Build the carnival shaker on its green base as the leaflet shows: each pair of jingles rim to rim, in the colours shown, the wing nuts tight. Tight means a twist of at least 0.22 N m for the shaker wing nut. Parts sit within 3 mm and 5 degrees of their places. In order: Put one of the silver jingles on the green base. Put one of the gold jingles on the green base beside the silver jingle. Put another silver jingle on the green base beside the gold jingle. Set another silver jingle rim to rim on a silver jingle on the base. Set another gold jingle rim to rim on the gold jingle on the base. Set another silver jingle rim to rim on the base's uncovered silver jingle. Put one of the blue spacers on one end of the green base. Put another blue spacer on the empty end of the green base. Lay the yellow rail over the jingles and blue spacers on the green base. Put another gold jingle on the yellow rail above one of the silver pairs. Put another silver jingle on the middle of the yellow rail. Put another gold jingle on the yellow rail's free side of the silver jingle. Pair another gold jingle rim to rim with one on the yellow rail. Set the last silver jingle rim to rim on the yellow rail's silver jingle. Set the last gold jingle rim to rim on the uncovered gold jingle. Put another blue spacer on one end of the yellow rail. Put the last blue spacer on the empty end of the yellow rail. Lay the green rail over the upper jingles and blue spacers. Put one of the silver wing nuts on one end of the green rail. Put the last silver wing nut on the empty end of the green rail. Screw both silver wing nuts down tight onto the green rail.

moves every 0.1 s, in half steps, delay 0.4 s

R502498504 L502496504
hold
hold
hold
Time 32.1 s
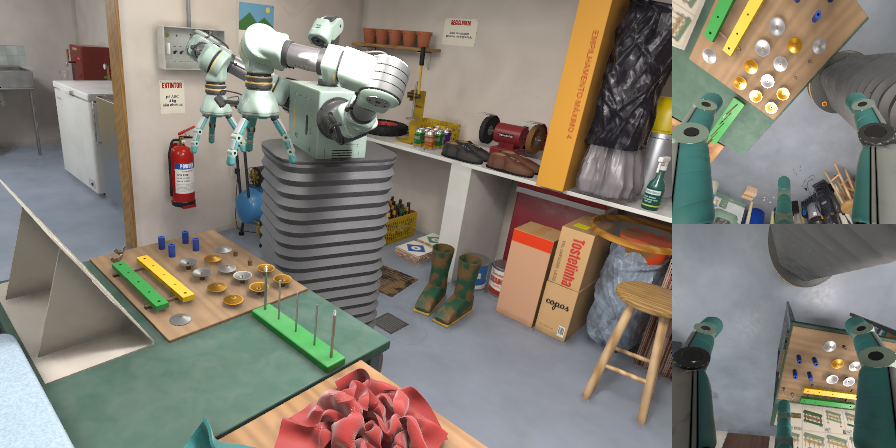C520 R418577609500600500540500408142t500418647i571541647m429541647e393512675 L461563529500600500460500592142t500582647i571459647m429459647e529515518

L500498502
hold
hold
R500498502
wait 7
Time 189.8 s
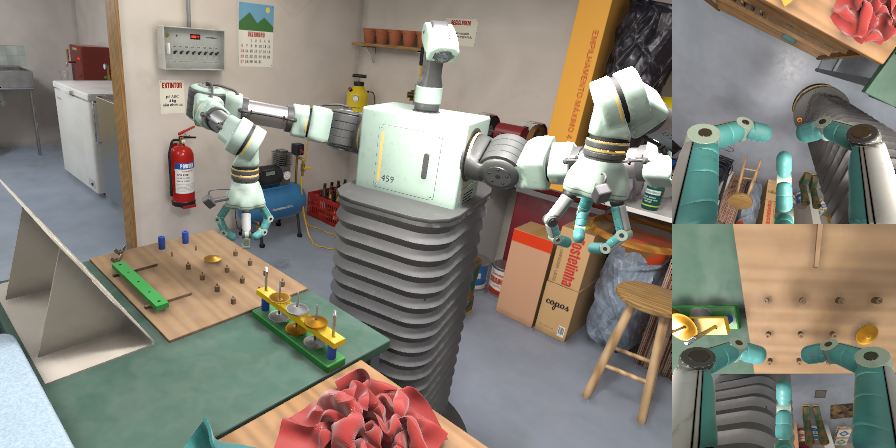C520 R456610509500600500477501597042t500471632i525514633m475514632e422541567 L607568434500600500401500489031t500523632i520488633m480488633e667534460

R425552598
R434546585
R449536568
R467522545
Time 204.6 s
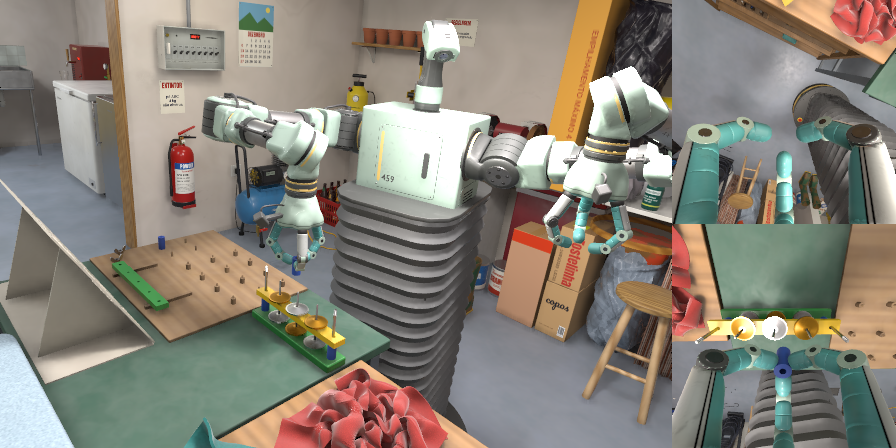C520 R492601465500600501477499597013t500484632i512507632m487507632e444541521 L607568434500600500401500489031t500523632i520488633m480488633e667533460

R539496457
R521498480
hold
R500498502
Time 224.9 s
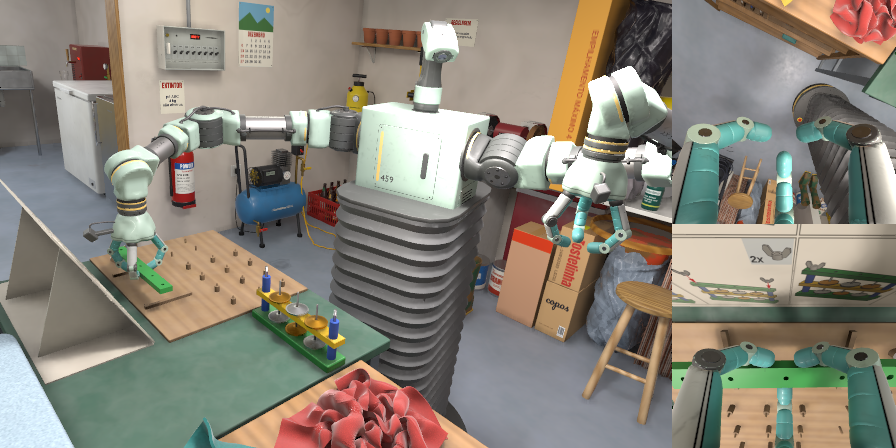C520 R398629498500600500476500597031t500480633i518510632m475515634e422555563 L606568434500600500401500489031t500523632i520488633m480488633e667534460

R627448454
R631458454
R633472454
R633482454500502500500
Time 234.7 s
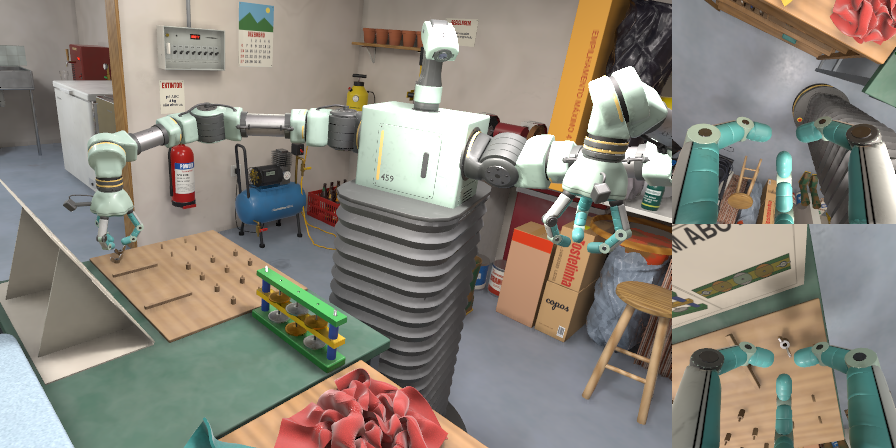C520 R372628531500600500507500600026t500479632i518510633m482511633e421556581 L607568434500600500401500489031t500523632i520488633m480488633e667533460

R502538502t500504500i496498500m504498500
R502524502t500505500m504497500
R502510502500500500500i496498500m504497500
R502502502t500504500i495498500m505497500
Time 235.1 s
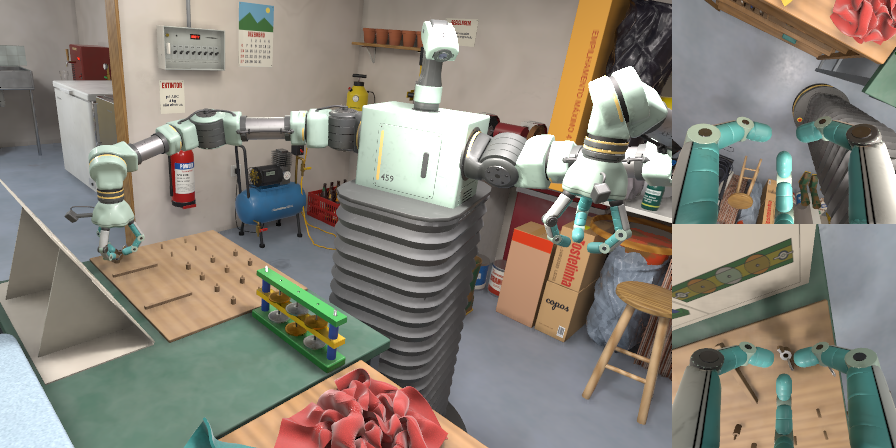C520 R372636531500600500508500600026t500479632i518510633m482511633e421559580 L607568434500600500401500489031t500523632i520488633m480488633e667533460

Rt500504500i496498500
Rt500501499i498499498m503499498
Ri498498498m502499498
Rt500502499i496497498m504498498
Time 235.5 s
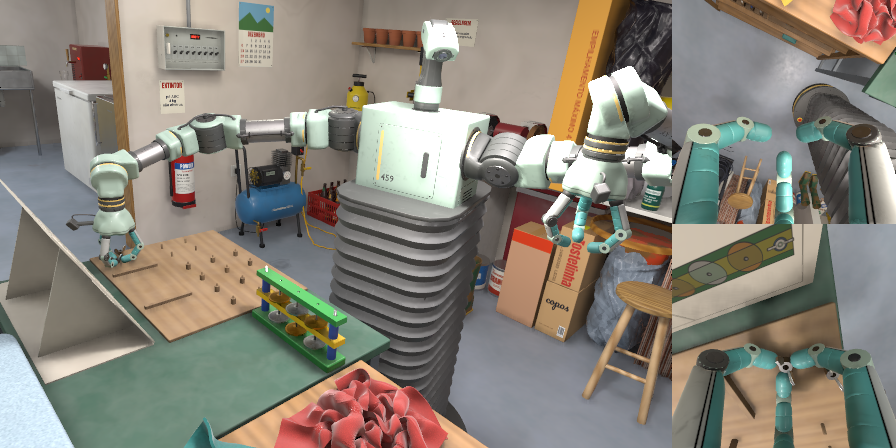C520 R372640531500600500509500600016t500484632i514508633m486508633e421562579 L607568434500600500401500489031t500523632i520488633m480488633e667533460

Rm503499499
R502488502i496498499
R502468502
R508438497
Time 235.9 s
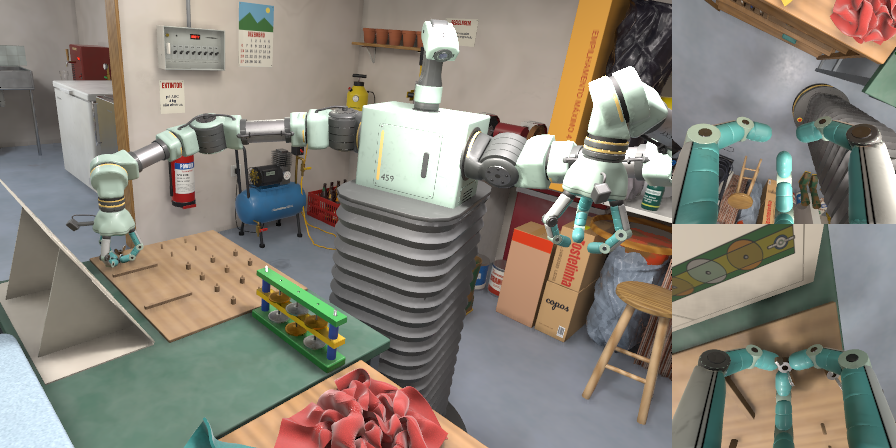C520 R372641531500600500509500600012t500486632i513507632m488506632e421562578 L607568434500600500401500489031t500523632i520488633m480488633e667533460

R519406489
R544398475500498500500
R575412456500496500500
R600436440500492500500
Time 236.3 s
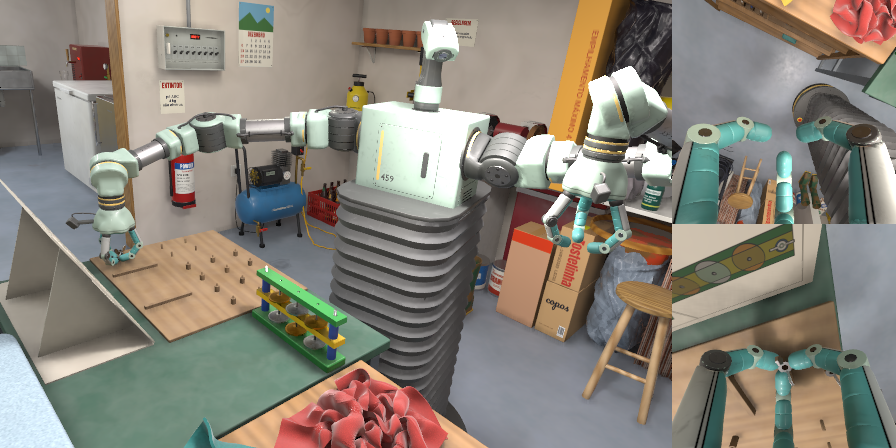C520 R372638531500600500509500600011t500487632i513507633m489506632e421562579 L606568434500600500401500489031t500523632i520488633m480488633e667533460

R615456431500492498500
R619466427500492498500
R621470427500492498500
R623472425500492500500
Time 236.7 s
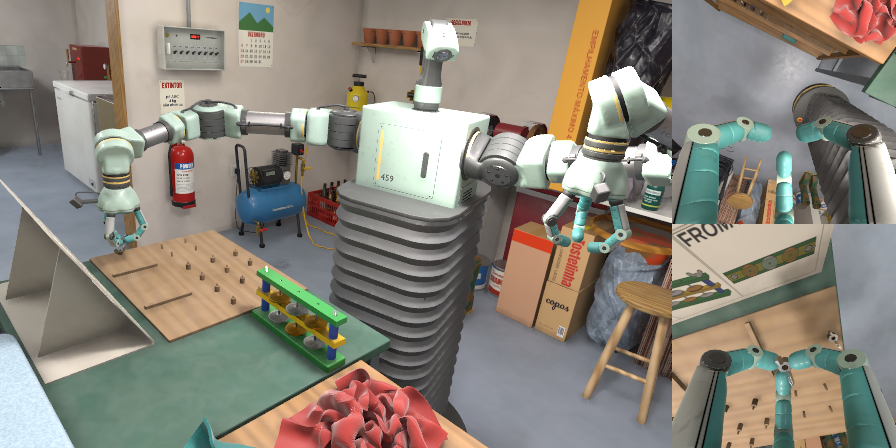C520 R380623526500600500507500600011t500487632i513507633m489506632e421554583 L607568435500600500401500489031t500523632i520488633m480488633e667533460

R623472427500492500500
R623472427500492500500
R621472427500492498500
R621472427500492498500
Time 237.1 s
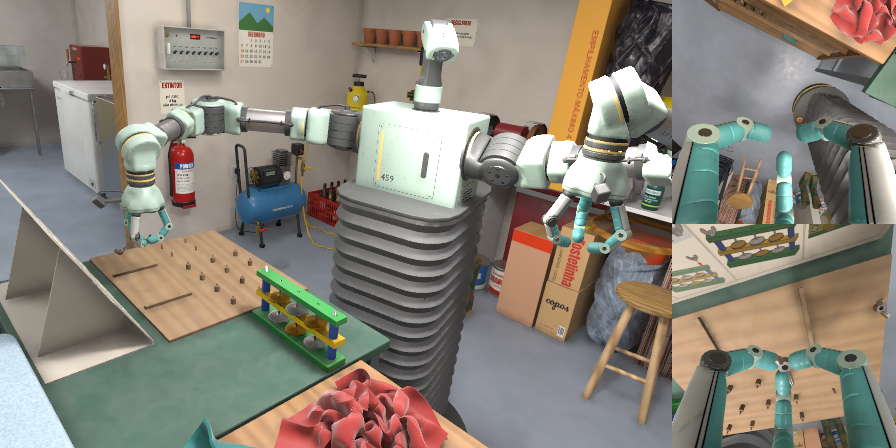C520 R397618515500600500503500600011t500487632i513507633m489506632e421551582 L607568434500600500401500489031t500523632i520488633m480488633e667533460

R621472425500492498500e514484415
R621472427500492500500e519482406
R621474427500492500500
R621476427500492500500i496498497m503501499
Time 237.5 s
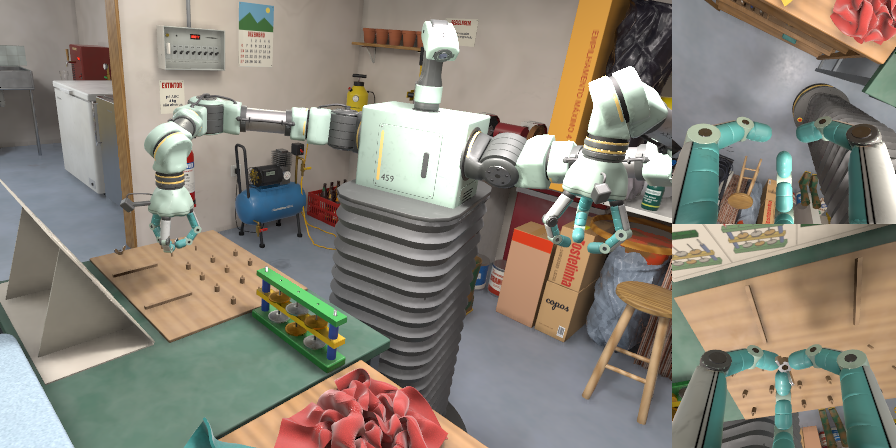C520 R420613501500600500498500600011t500487632i513507633m489506632e421549573 L607568434500600500401500489031t500523632i520488633m480488633e667533460

R621478427500492498500
R621484427500492498500
R621488427498492498500
R623492427498492500500
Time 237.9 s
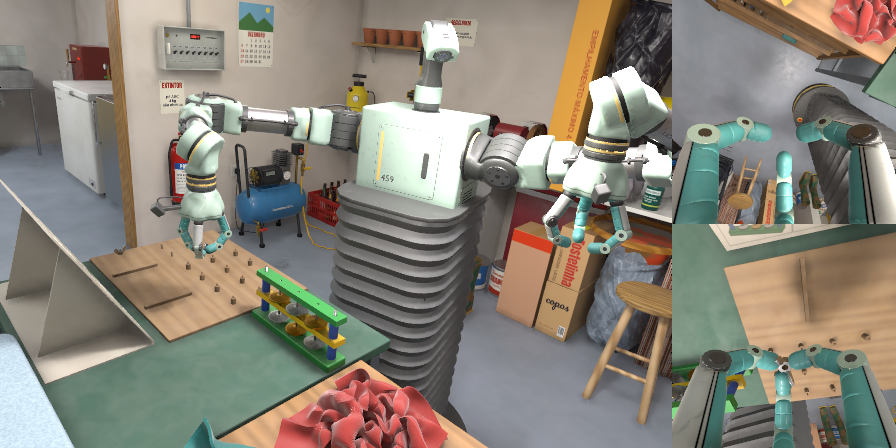C520 R440609488500600500493500600011t500487632i513507633m489506632e424546558 L607568434500600500401500489031t500523632i520488633m480488633e667534460

R621496427498492500500
R623496427500492500500
R621498427500492498500
R623496427500492498500
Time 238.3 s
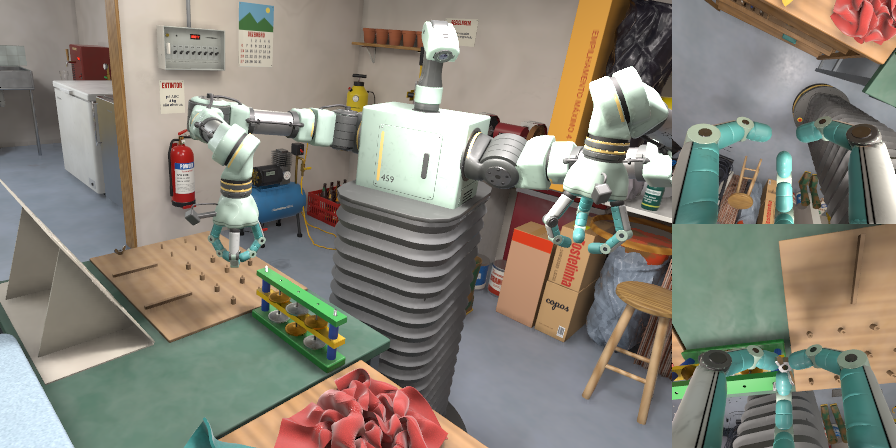C520 R461607475500600500488500599011t500487632i513507632m489506632e430545541 L607568434500600500401500489031t500523632i520488633m480488633e667534460

R621498427498492498500
R619498429498492500500
R615498431498492500500
R602496440
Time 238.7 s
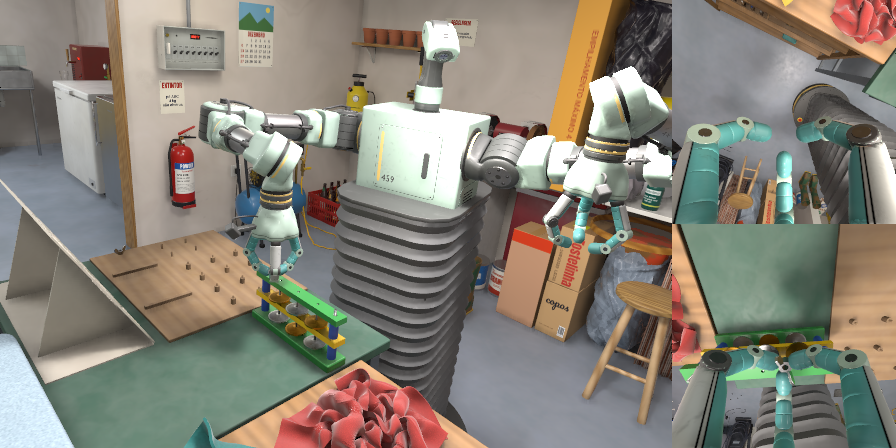C520 R481607462500600501484499599011t500487632i513507632m489506632e441545523 L607568434500600500401500489031t500523632i520488633m480488633e667534460

R579496454498494500500
R550496472
R525498488
hold
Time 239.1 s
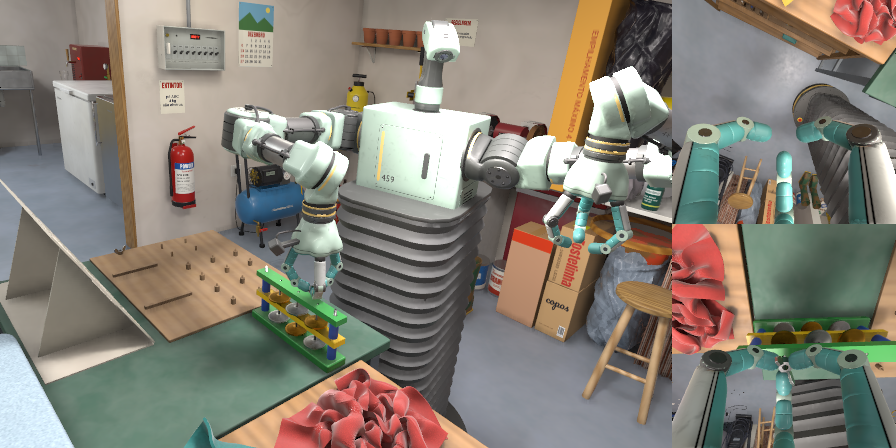C520 R499607451500600500480500598011t500487632i513507632m489506632e457545508 L607568434500600500401500489031t500523632i520488633m480488633e667534460

R500498502i495498497m502500500
hold
hold
hold
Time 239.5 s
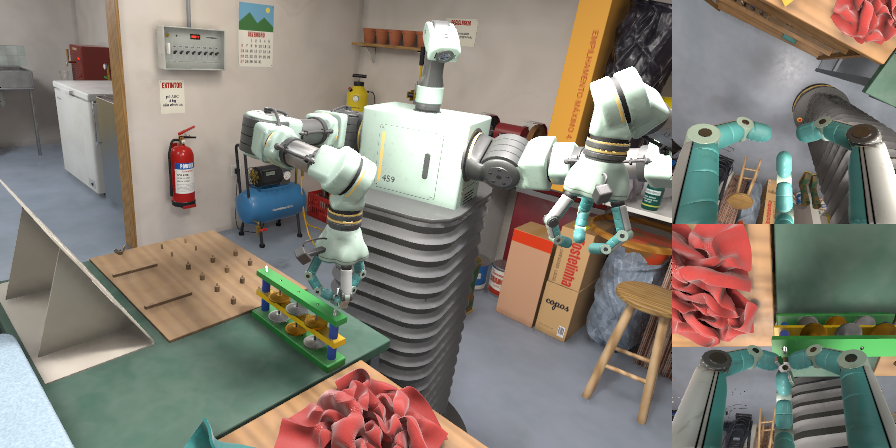C520 R510606444500600500477500597011t500487632i513507632m489506632e468545501 L607568434500600500401500489031t500523632i520488633m480488633e667533460

hold
R498496504
R496496506
hold
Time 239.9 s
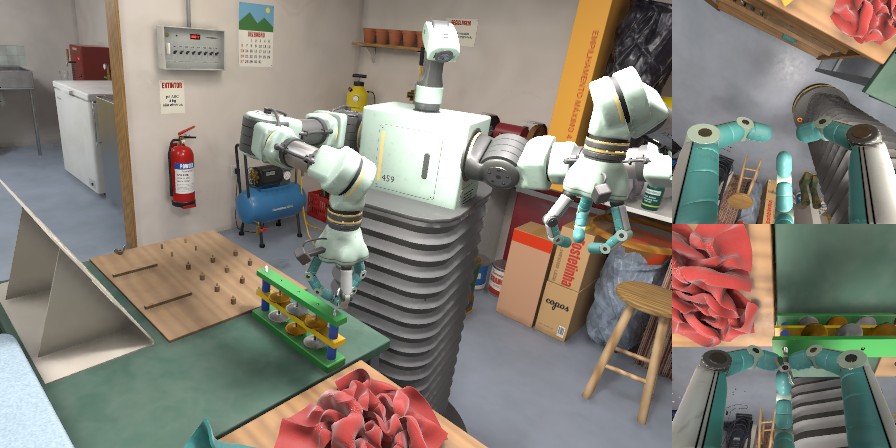C520 R510607444500600500477500597011t500487632i512507632m488506633e468545501 L607568434500600500401500489031t500523632i520488633m480488633e667533460

hold
hold
hold
R500508502504500498500
R502516502508500497500
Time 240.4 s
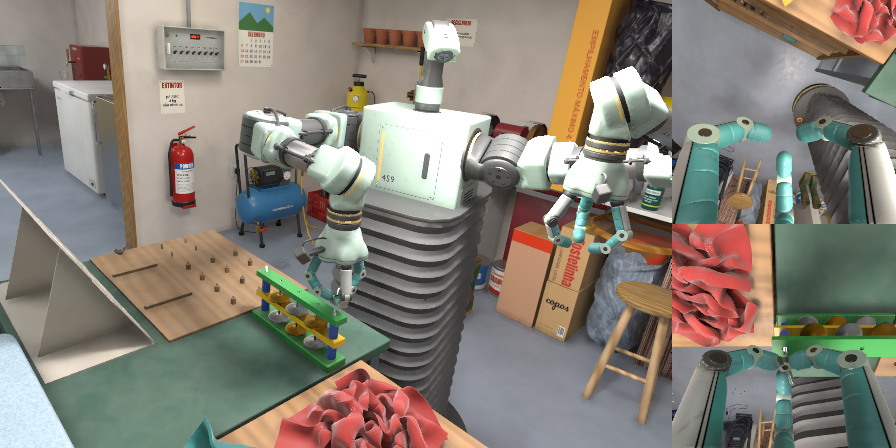C520 R510606444500600500477500597011t500487632i512507632m488506633e468545501 L607568434500600500401500489031t500523632i520488633m480488633e667533460

R502524502508500497500
R502524502
R500524502
R500522504t500501499i497498498
R498516504t500500499i499499500m501500500
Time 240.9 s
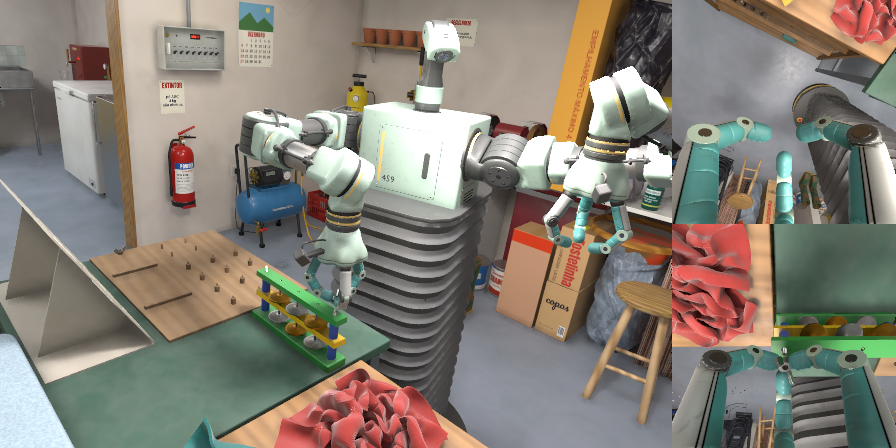C520 R510608444501600502477499597011t500487632i512507632m488506633e468546501 L607568434500600500401500489031t500523632i520488633m480488633e667533460

R498510504t500499500i501500500m499500500
Rt500498500i502501500m498501500
Rt500496501i503502500m497502500
Rt500495500i504502500m496503500
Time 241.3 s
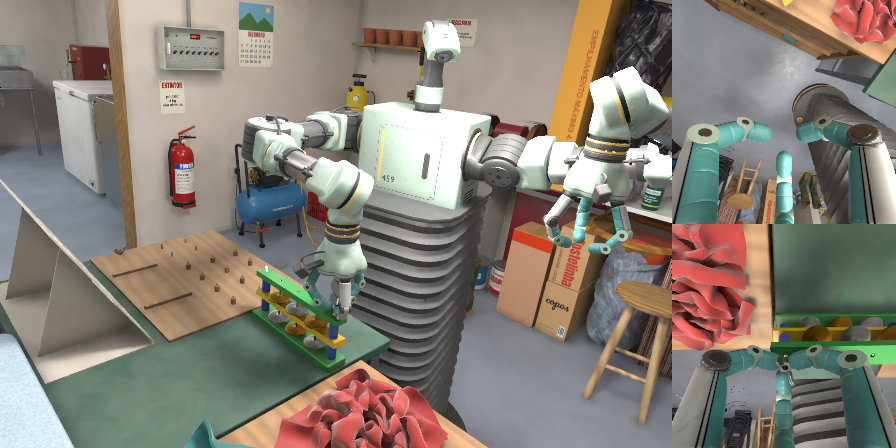C520 R510612444501600504477497597011t500487632i512507632m488506633e469548500 L607568434500600500401500489031t500523632i520488633m480488633e667533460

Rt500493500i504503500m494504500
Rt500495500i503502500
hold
hold
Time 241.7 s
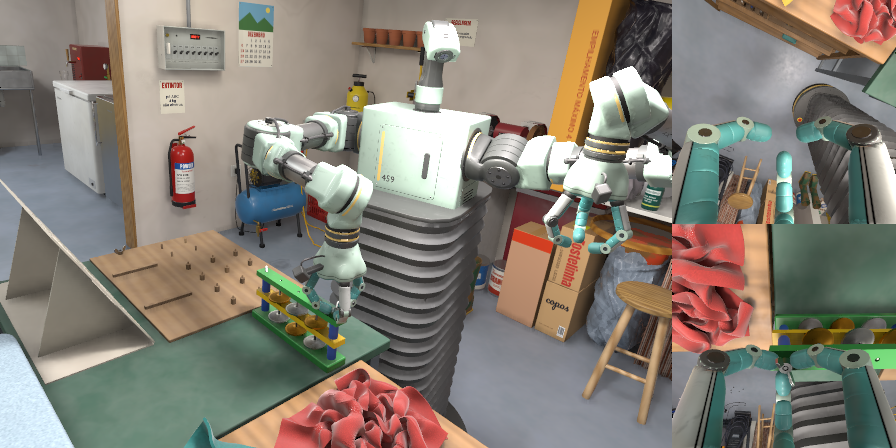C520 R510614444501600504477497597014t500485632i514508633m487507633e469549500 L607568434500600500401500489031t500523632i520488633m480488633e667533460

R500476504
R498456504t500501501i500499500m501500500
R485436513t500501500
R464436529e469464520
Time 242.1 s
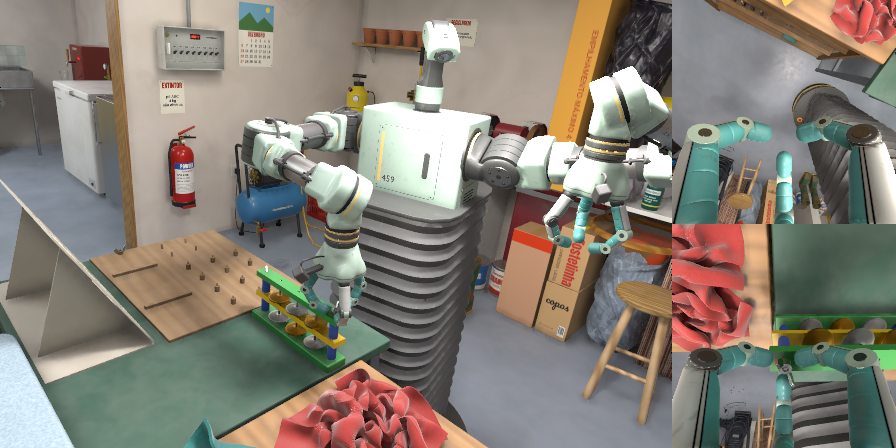C520 R510614444501600504477497597027t500478632i518511633m481511633e469549500 L607568434500600500401500489031t500523632i520488633m480488633e667533460

R435452549500502500500e437480541
R409476567498504500500e412494559
R392494578
R386502583498504500500
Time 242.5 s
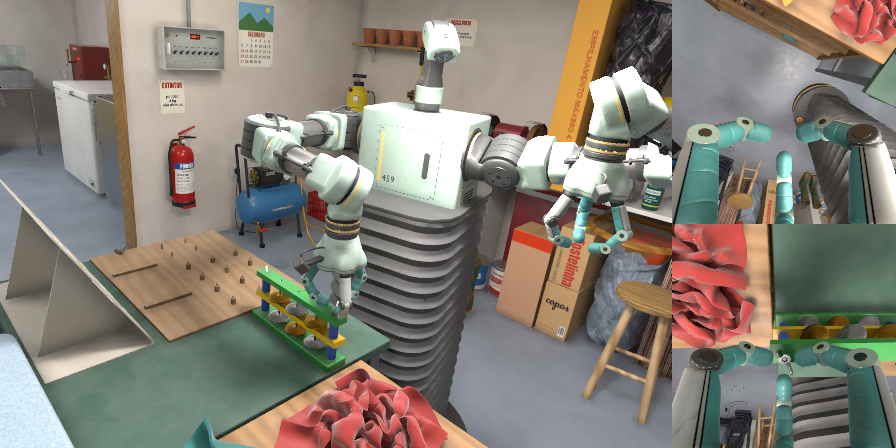C520 R510609444501600503477497597027t500479633i519510633m481511633e469546501 L607568434500600500401500489031t500523632i520488633m480488633e667533460

R386506585498504500500
R386504585
R386504587500504502500
R384504585500504502500
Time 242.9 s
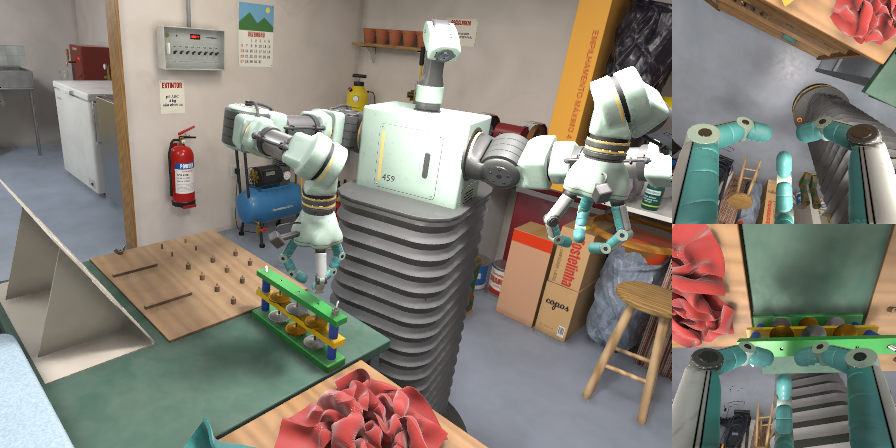C520 R497603453501600502479498598026t500479632i519510633m482511633e455543510 L607568434500600500401500489031t500523632i520488633m480488633e667533460

R384506585
R384506585498504500500
R386508585498504500500
R386512585
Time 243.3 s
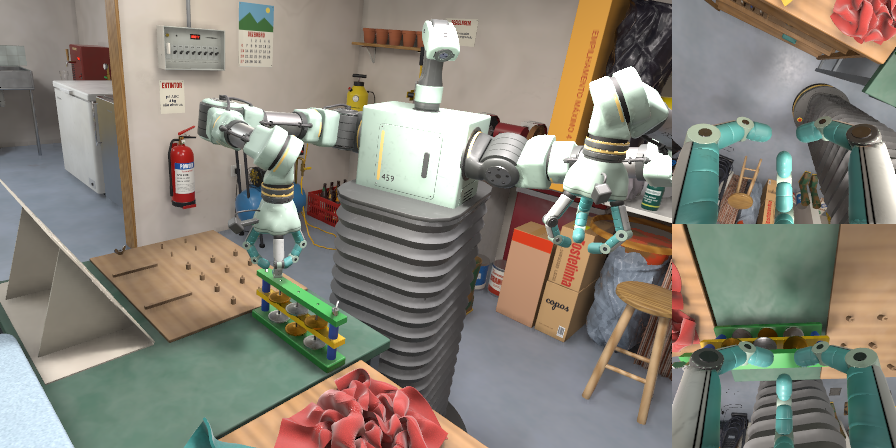C520 R477604467501600501481499598026t500479632i519510633m482511633e439543526 L607568434500600500401500489031t500523632i520488633m480488633e667533460

R386518585500504502500
R386522583500504502500
R386526583500504500500
R388528583500504500500
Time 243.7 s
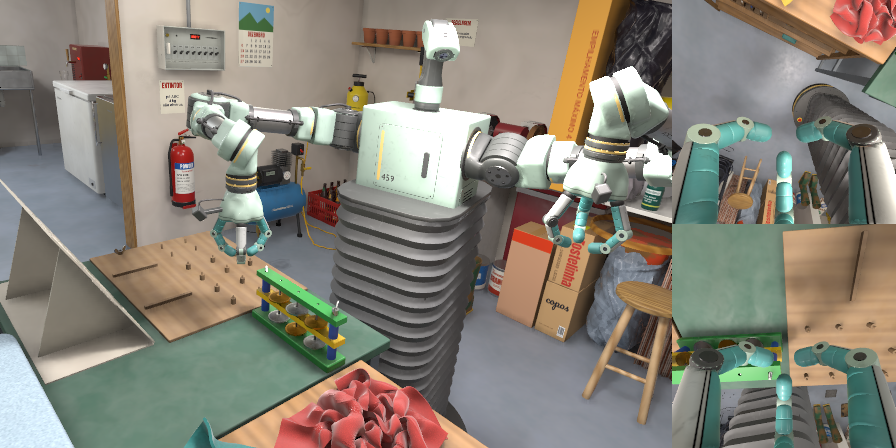C520 R458605481501600500483500599026t500479632i519510633m482511633e428543545 L607568434500600500401500489031t500523632i520488633m480488633e667533460

R388530583500504500500
R388528583
R388528583500504500500
R388528583
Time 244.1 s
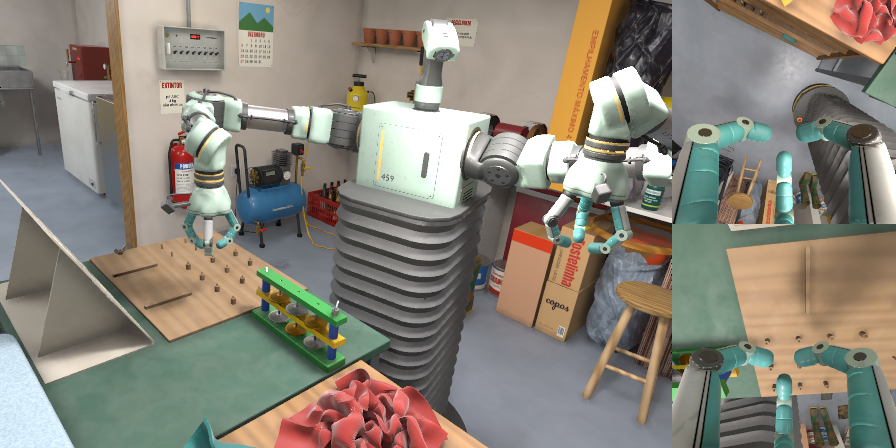C520 R439609495500600500485500599026t500479632i519510633m482511633e423545563 L607568434500600500401500489031t500523632i520488633m480488633e668533460

R388528583500504502500
R388528581500504502500
R388528581500504502500
R388528583
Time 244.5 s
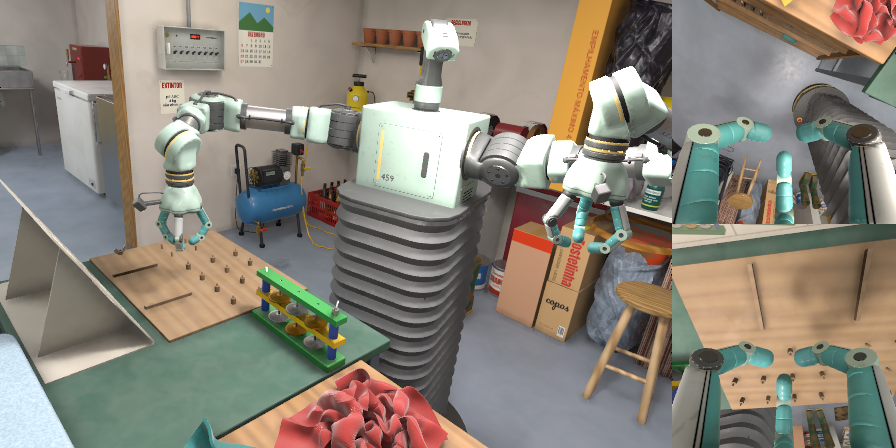C520 R420614508501600500487500599026t500479632i519510633m482511633e421548579 L607568434500600500401500489031t500523632i520488633m480488633e667533460

R388528583500504502500
R390526582500504502500
R394526578500504502500
R399524574500504500500
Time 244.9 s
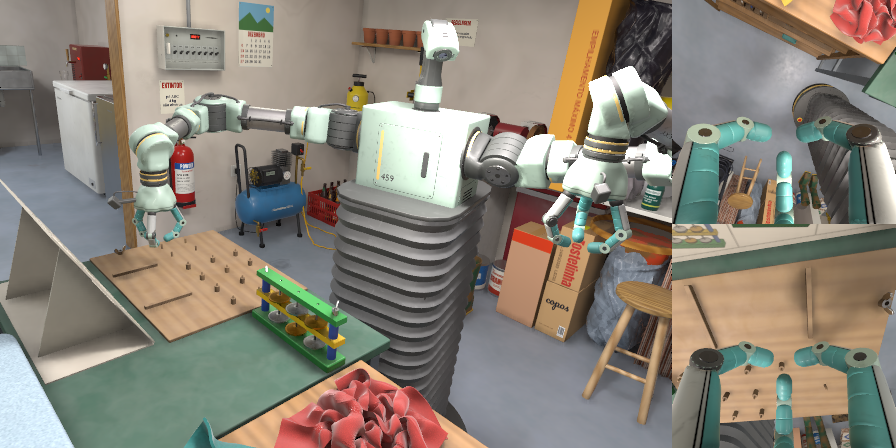C520 R401619522501600500489500599026t500479632i519510633m482511633e421550589 L607568434500600500401500489031t500523632i520488633m480488633e667533460

R418518560
R441514545
R468506524
hold
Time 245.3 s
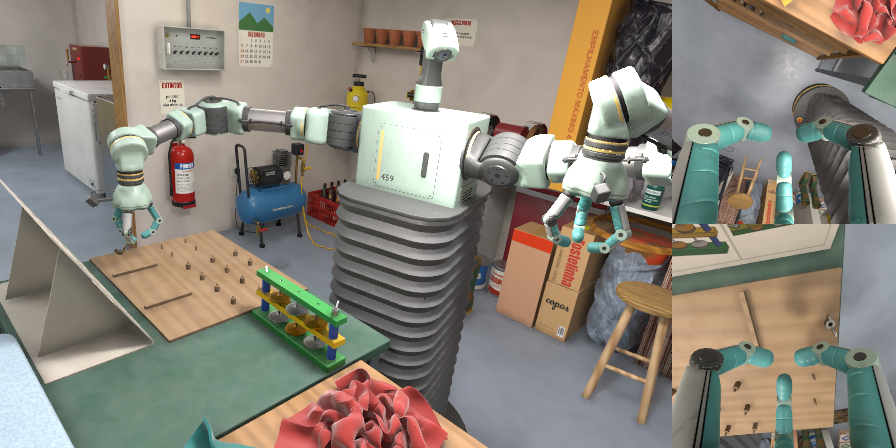C520 R382625535500600500492500600026t500479632i519510633m482511633e421553592 L607568434500600500401500489031t500523632i520488633m480488633e667533460

hold
R502496502
hold
hold
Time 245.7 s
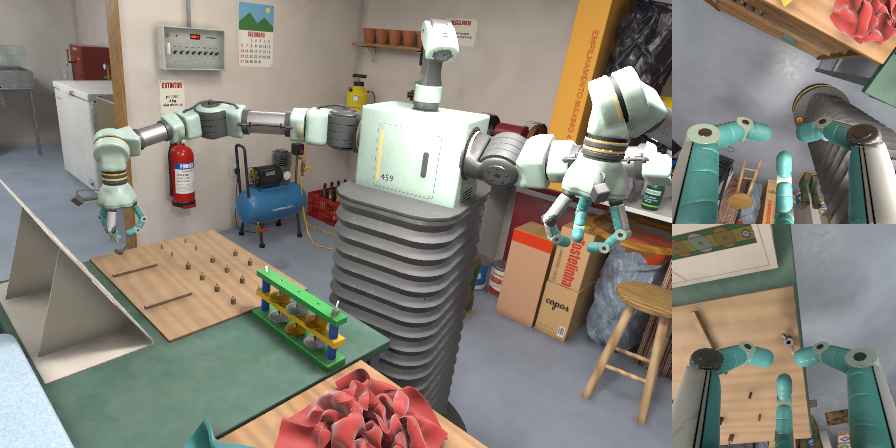C520 R370628544501600500493500600026t500479632i519510633m482511633e421555590 L606568434500600500401500489031t500523632i520488633m480488633e667533460

hold
hold
R504496500
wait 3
R500516500500502500500
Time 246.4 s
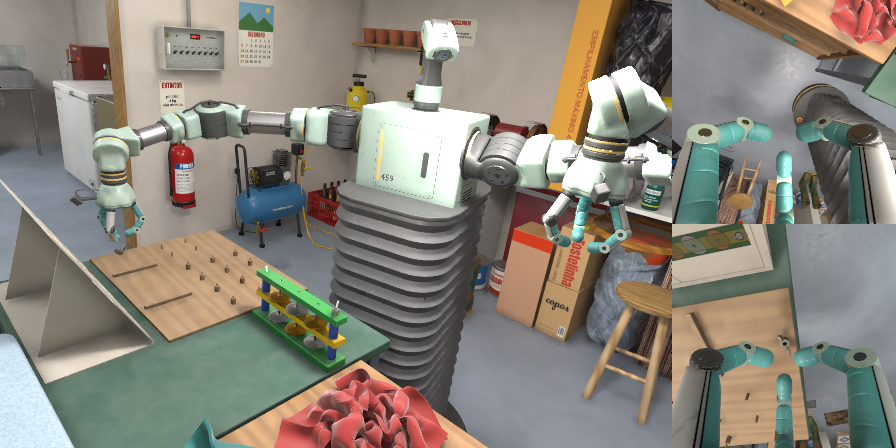C520 R369628544500600500493500600026t500479632i519510633m482511633e421555590 L607568434500600500401500489031t500523632i520488633m480488633e667533460

R500534500500504502500
R500550500
R500554500500504502500
R500548502
R502538502t500504500i496498500m504497500
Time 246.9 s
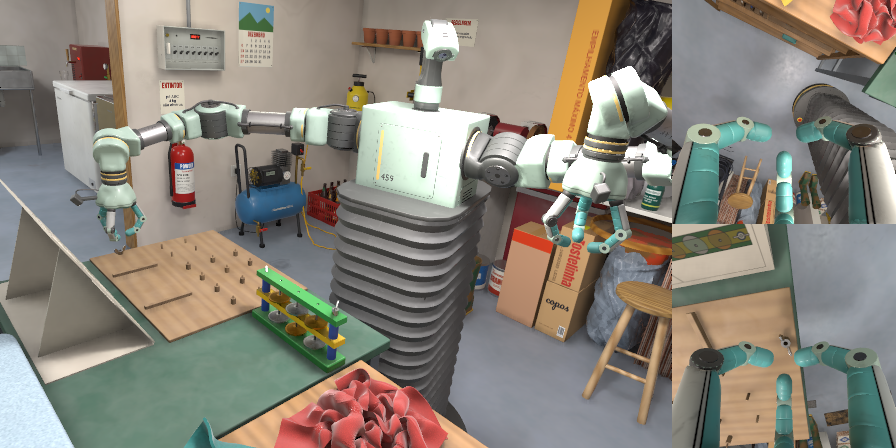C520 R369628544500600500493500600026t500479632i519510633m482511633e421555590 L607568434500600500401500489031t500523632i520488633m480488633e667533460

R502522502i495498500m505497500
R502510502t500504500
R502502502t500504500i495497499m505497499
Rt500504500i496498500
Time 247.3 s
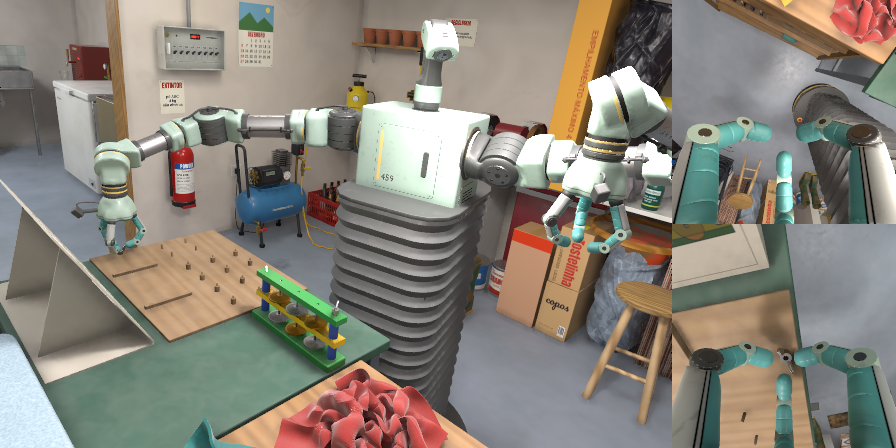C520 R369637544500600500495500600026t500479632i519510633m482511633e421559588 L606568434500600500401500489031t500523632i520488633m480488633e667533460

Rt500501500i499500500m501500500
Rt500500499i498499498m502499498
Ri497498498
Rt500502499i496498498m504498498
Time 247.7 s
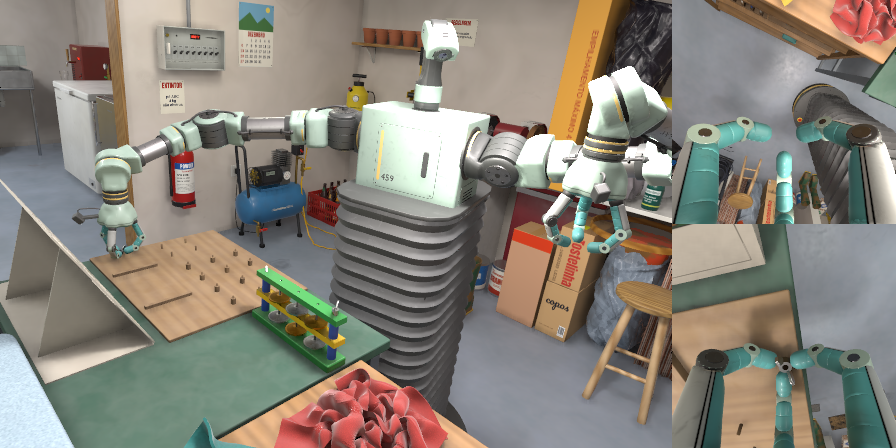C520 R369640544500600500496500600015t500484632i514508633m487508633e421561587 L607568434500600500401500489031t500523632i520488633m480488633e667533460

R502488502 L496500502500496500500i499501499m501501499
R502468502 L484504503500490500500t500495498i493504496m507504496
R508440497 L464510505500482500500t500497501i497502500m503502500
R517410491 L446516508500472500500t500496498i495503497m506503497
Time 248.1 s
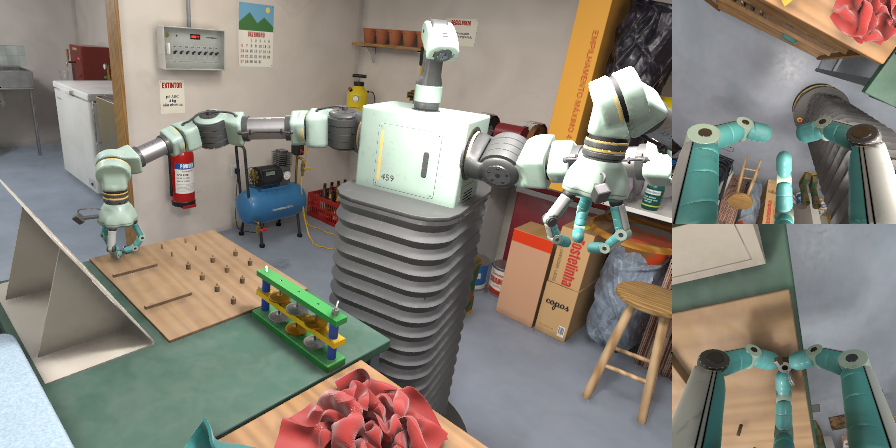C520 R369640544500600500496500600013t500485632i513507632m488506632e421561587 L607568434500600500401500489031t500523632i520488633m480488633e667533460

R541402479 L430522509500462500500t500491495i487507492m513507492
R569412461500498498500 L423526512500458500500t500499499i498501499m502501499
R594436449500496498500 L419526510500454502500t500496499i494503498m506503498
R610456438500494498500 L419526510500454502500t500504504i507496506m493496506
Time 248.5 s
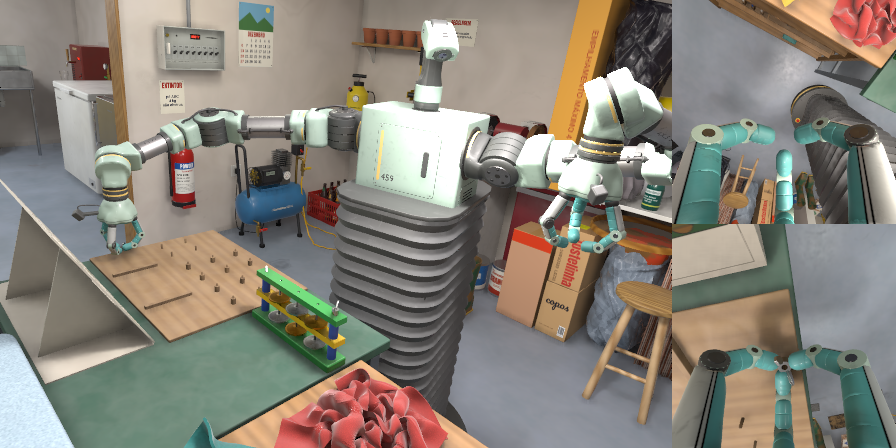C520 R369637544499600500495500600011t500486632i512507632m489505632e421559588 L604569435501600500401501484022t500520632i516491631m484491631e666533458

R617468435500494500500 L417526510500454502500
R619472433500494500500 L417528510500454502500
R621474433500494500500 L417528510498454502500m497498501
R621474433500494498500e495488460 L417526510498454502500
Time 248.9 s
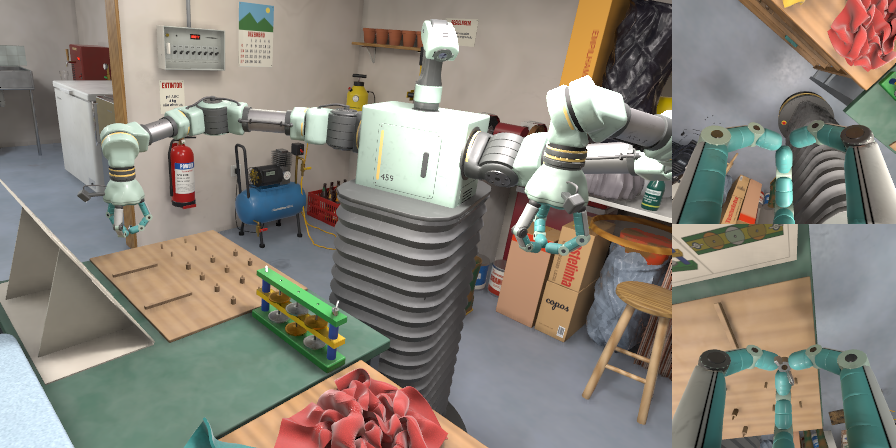C520 R378622538500600500494500600011t500486632i512507632m489505632e421552593 L592573436501600500407501462010t500516630i510494628m490494628e658529452

R621474433500494498500e497482454 L417526510498454502500
R621474433500494498500e496484444 L417526510500454502500e417498466
R619476433500494498500 L419528510500454500500
R619472433500494498500 L417524510500454500500
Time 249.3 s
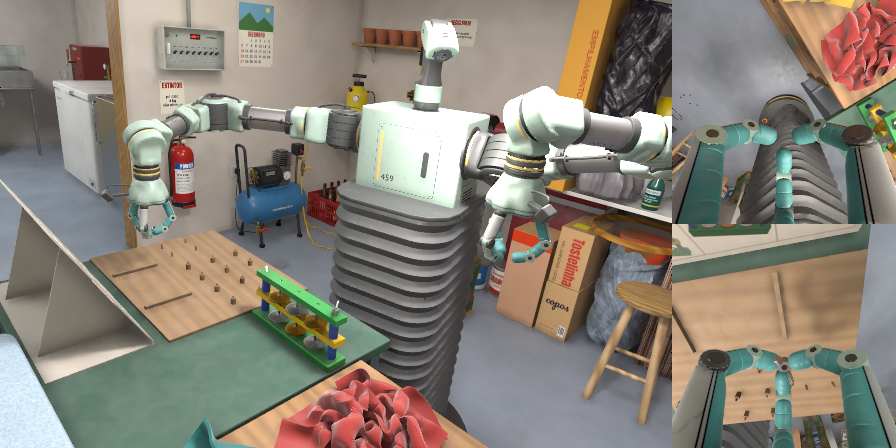C520 R398618527499600500491500600011t500486632i512507632m489505632e421551593 L577578437501600500421501439020t500518633i515491633m485491633e646527445

R619474433500494500500 L417526512500454502500
R621474433500492500500 L417528512500454502500
R621476433500492500500 L417526510500454502500
R621474433500492498500 L417526510500454500500
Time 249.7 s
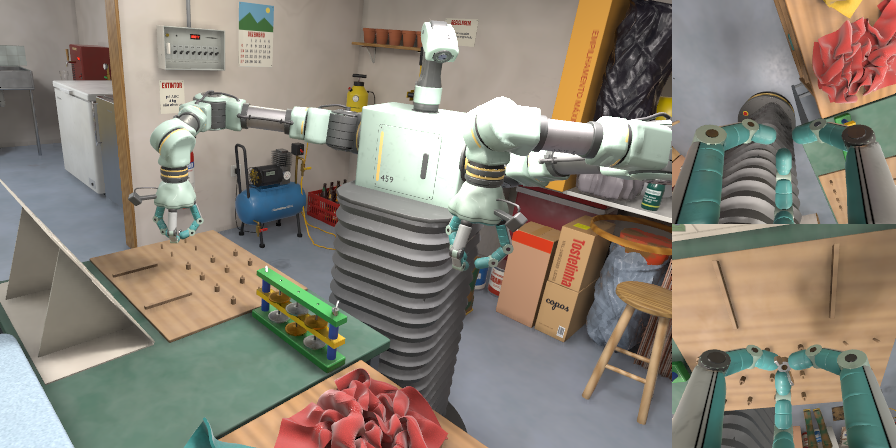C520 R418614515500600500487500599011t500486632i512507632m489505632e421548586 L563583439501600500440501420021t500519633i516491633m484490633e633527439

R619478435500494498500 L421526510500454502500
R619480433500494498500 L427524510498454502500
R619486435500494500500 L436520509498454502500
R616490437 L446516508500454500500
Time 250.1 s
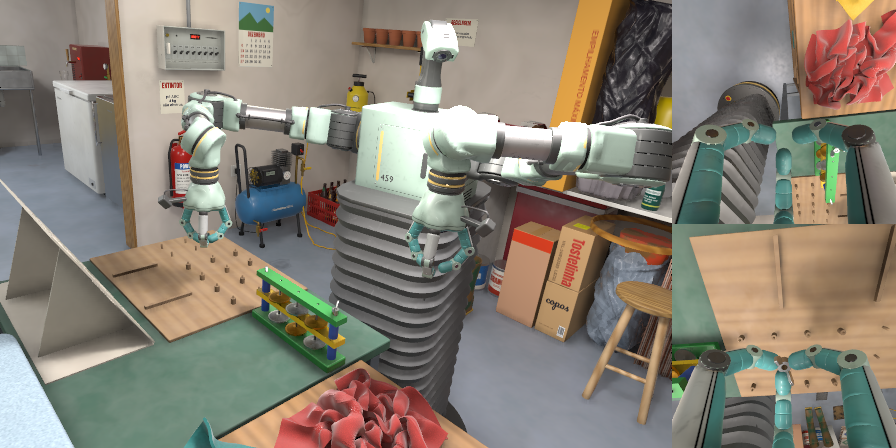C520 R438610503499600500483500599011t500486632i512507632m489505632e421546572 L548587440501600500463501407021t500519633i516491633m484490633e618529435

R602494446498496500500 L442520508500456500500
R579496458 L423532510500458500500
R552496472 L403540513498460502500
R525496486500498498500 L399544514498460502500
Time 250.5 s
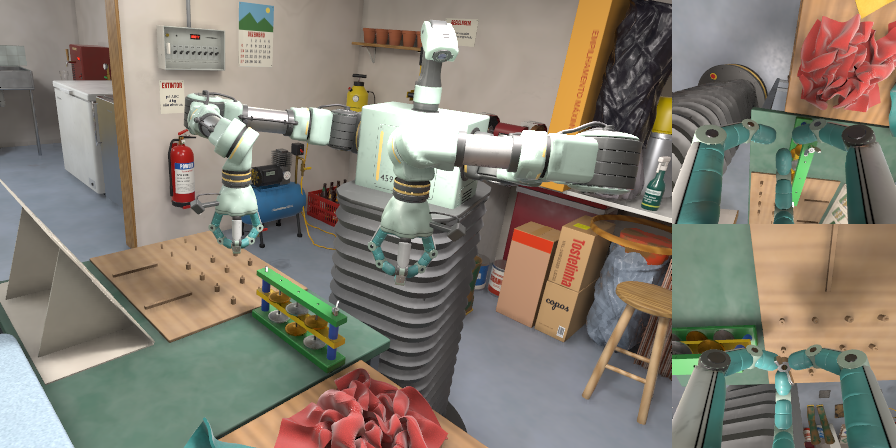C520 R458607492500600501480499598011t500486632i512507632m489505632e425545554 L535592442500600500489500401021t500519633i516491633m484490633e605532433

L413536513500464500500
L439528511500472500500
L464516507500482500500
hold
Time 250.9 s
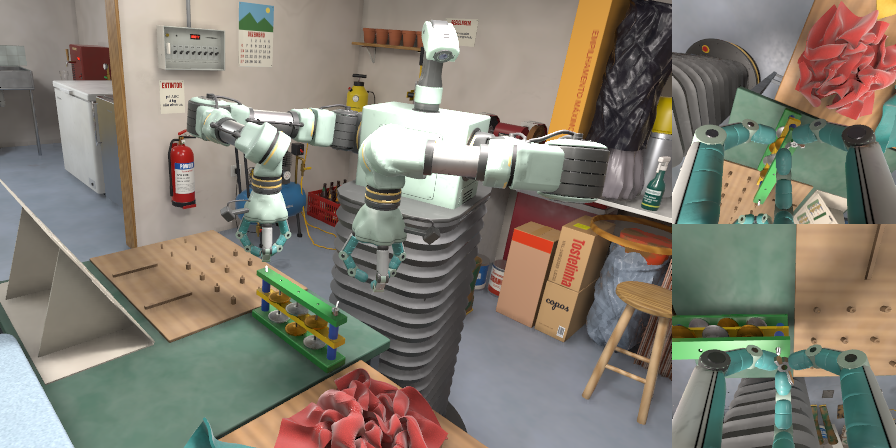C520 R473606484499600500478500598011t500486632i512507632m489505632e431545540 L523597443501600501514500401021t500519633i516491633m484490633e592536432

L496500502
R502498502
Ri496498498
hold
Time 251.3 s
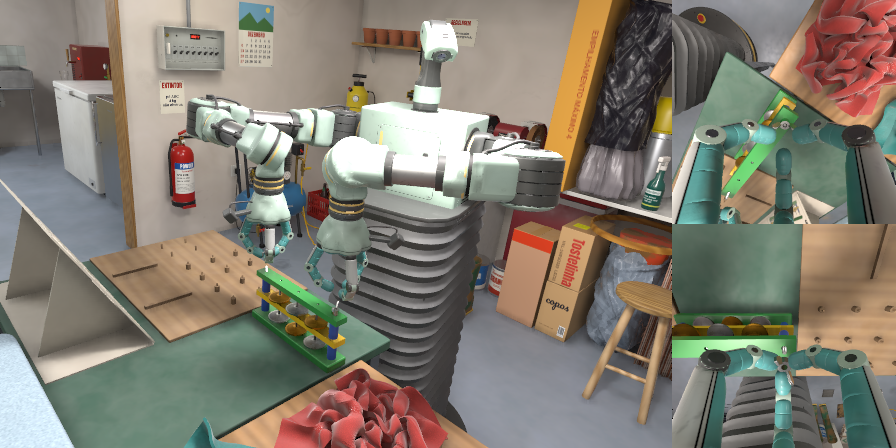C520 R473606483500600500477500597011t500486632i512507632m489505632e431545539 L510603444501600501532500405021t500519633i516491633m484490633e580540434

hold
hold
L504498500
L506498500
hold
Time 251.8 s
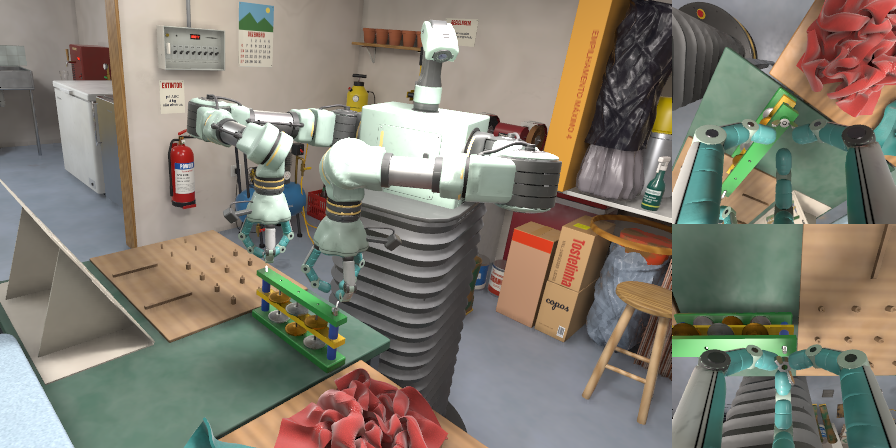C520 R473606483500600500477500597011t500486632i512507632m489505632e431545539 L510603444501600501533500406021t500519633i516491633m484490633e579541434

hold
hold
R502506502500500506500
R504516504501500512500
R504524504
